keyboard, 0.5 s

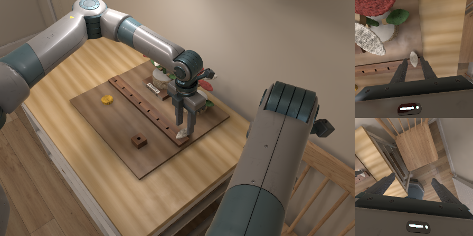R 161 584 312, 0 100 0, 8 0 -100, 128. L 26 799 687, -1 100 0, 65 0 -76, 44. Base. Camera 862, 0 74 67, 100 0 0

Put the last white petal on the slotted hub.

L> a1 f20 s1
